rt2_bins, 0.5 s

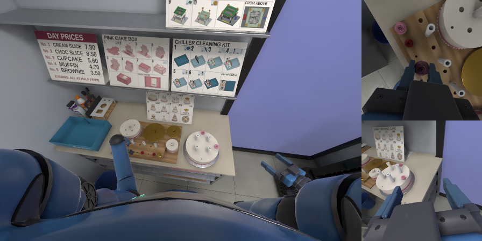R 331 -464 292, 81 42 -41, 46 -89 1, 94. L 426 436 112, 23 25 -94, 74 -67 0, 31. Base. Camera 102 5 940, 58 4 -82, 7 -100 0

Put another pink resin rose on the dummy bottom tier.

0 128 128 128 128 128 128 0 141 39 143 128 128 72 255 128 128 128
